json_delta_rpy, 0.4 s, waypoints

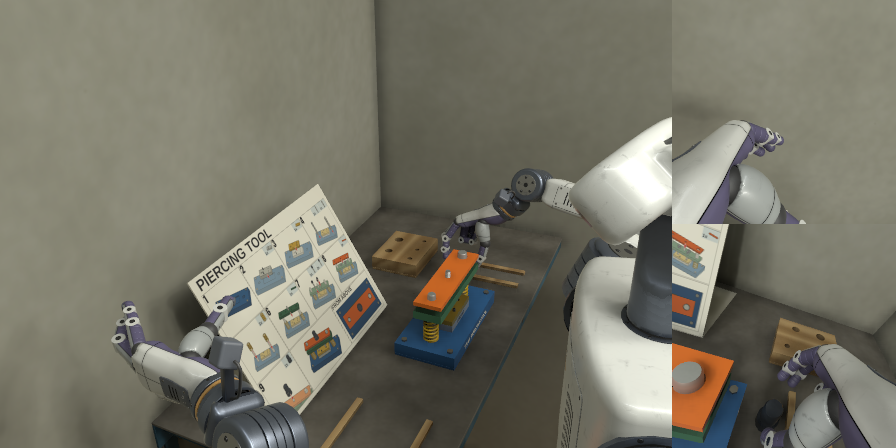R 298 -664 885, 19 26 -95, 90 -42 6, 56, tips 15 14 124, 24 84 125, 6 85 125, -10 40 66, -21 39 59. L 586 46 1196, 28 -95 13, -96 -28 2, 96, tips 15 12 123, 21 -106 124, 4 -106 125, -13 -107 122, -28 -104 102. Base. Camera 218 643 1632, 24 -86 -45, -97 -24 -6

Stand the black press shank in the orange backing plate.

{"right": {"position": {"x": 0.9, "y": 0.3, "z": -1.5}, "rotation": {"roll": -7.0, "pitch": 5.1, "yaw": 13.7}, "grip": 0.46, "thumb": {"thumb_x": 0.0, "thumb_y": 2.8, "thumb_z": 0.0}, "index": {"index_x": 0.0, "index_y": -8.3, "index_z": -0.1}, "middle": {"middle_x": 0.0, "middle_y": -9.1, "middle_z": 0.1}, "ring": {"ring_x": 0.0, "ring_y": 0.0, "ring_z": -0.5}, "little": {"little_x": 0.2, "little_y": 0.1, "little_z": -0.4}}, "left": {"position": {"x": 0.1, "y": 0.0, "z": -0.1}}, "base": {"forward": 0.1, "left": 0.0, "turn_left": 0.0}}
